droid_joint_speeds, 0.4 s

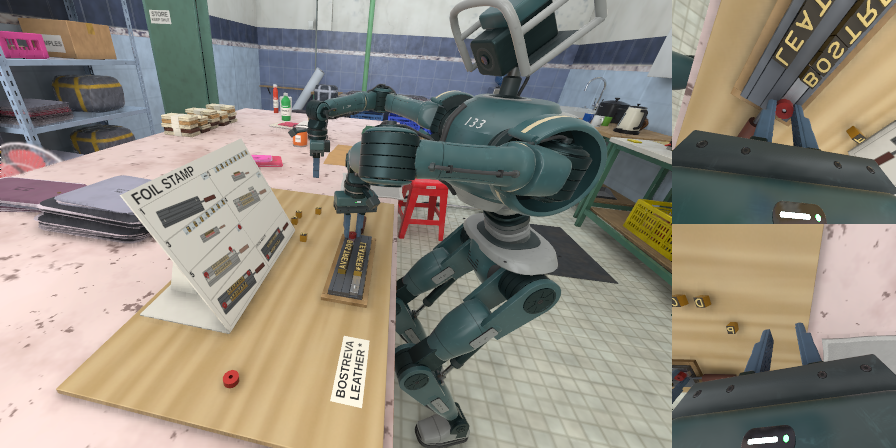R joints 102 62 -105 103 -86 84 40, 452 -321 119, 0 0 -100, 0 -100 0, 32. L joints 96 11 -109 107 -90 71 -167, 352 -20 50, 0 -1 -100, 99 13 0, 22. Torso joints 301. Base. Camera 478 714 480, -9 -87 -48, -100 7 6

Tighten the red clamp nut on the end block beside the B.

[0.00, 0.00, 0.00, 0.00, 0.00, 0.00, 0.00, 0.71, 0.00, 0.01, 0.00, 0.01, -0.01, -0.02, 0.00, 0.66, 0.000, 0.000, 0.000, 0.000]
